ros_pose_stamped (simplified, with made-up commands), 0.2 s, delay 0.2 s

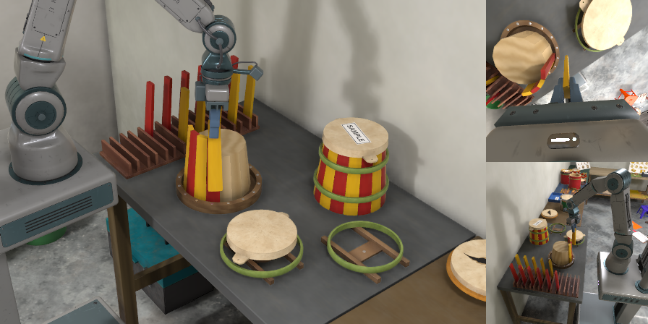R 366 -235 239, -11 -4 -99, -54 -84 10, 10. Camera -479 -1368 1071, 53 65 -54, 78 -63 1
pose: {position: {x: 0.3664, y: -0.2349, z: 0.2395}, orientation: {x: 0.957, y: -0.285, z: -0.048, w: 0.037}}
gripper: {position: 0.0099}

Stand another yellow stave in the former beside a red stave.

pose: {position: {x: 0.4018, y: -0.2420, z: 0.2181}, orientation: {x: 0.974, y: -0.219, z: -0.044, w: 0.042}}
gripper: {position: 0.0000}
